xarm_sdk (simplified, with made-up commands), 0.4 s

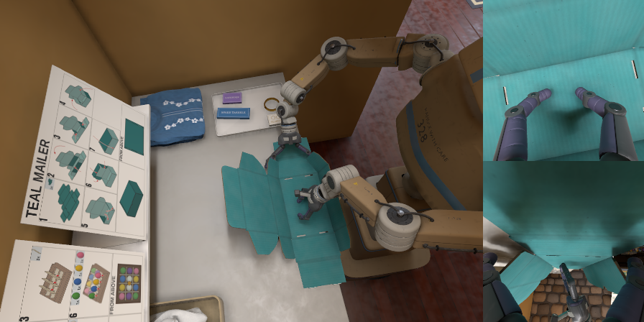R 462 -163 813, 4 73 -68, -100 6 0, 126, tips 0 -102 126, 0 103 128. L 470 14 819, 38 -7 -92, -17 -98 0, 38, tips 0 27 146, 0 -27 146. Base. Camera 648 360 1942, 1 -46 -89, -99 14 -9
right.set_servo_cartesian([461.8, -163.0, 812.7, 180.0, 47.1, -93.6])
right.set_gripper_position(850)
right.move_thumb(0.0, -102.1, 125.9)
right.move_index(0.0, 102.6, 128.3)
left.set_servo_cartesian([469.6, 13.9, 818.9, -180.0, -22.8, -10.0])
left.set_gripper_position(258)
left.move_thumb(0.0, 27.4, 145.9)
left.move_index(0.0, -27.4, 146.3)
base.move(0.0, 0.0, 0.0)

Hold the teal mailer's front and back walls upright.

right.set_servo_cartesian([445.9, -120.8, 812.9, 180.1, 47.4, -83.4])
right.move_thumb(0.0, -101.0, 127.1)
right.move_index(0.0, 103.6, 127.1)
left.set_servo_cartesian([468.7, 15.8, 803.5, -180.0, -22.2, -10.1])
left.set_gripper_position(158)
left.move_thumb(0.0, 25.8, 146.4)
left.move_index(0.0, -22.4, 147.4)
